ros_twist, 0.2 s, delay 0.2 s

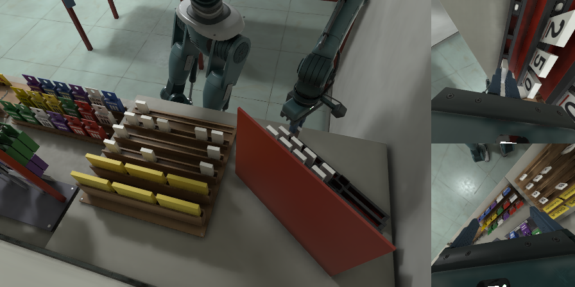R 416 26 374, 0 0 -100, 0 100 0, 110. L 98 561 74, -1 -1 -100, 100 -6 -1, 10. Base. Camera 548 776 695, -33 -44 -84, -76 65 -4

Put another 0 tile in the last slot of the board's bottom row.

right_twist: {linear: {x: 0.000, y: 0.000, z: 0.000}, angular: {x: 0.00, y: 0.00, z: 0.00}}
right_gripper: {position: 0.110}
left_twist: {linear: {x: 0.003, y: -0.002, z: -0.012}, angular: {x: 0.00, y: 0.00, z: 0.00}}
left_gripper: {position: 0.000}
cmd_vel: {linear: {x: 0.000, y: 0.000}, angular: {z: 0.00}}
